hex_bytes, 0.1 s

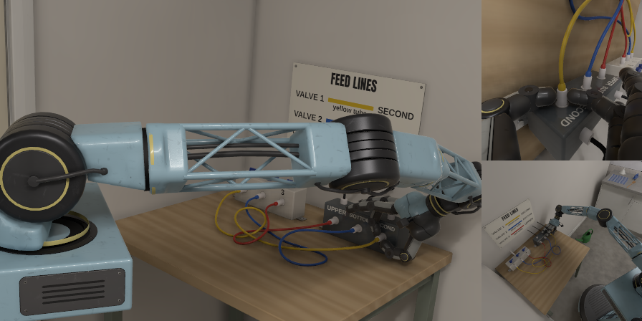R 375 588 1453, -55 69 47, -48 -72 50, 14, tips 0 -20 156, 30 95 177, 0 17 159, -30 99 175. Base. Camera 629, 2 27 96, 100 -6 0

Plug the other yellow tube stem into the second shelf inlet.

800800800800800800E36800800800800800800800800800800800800800800800
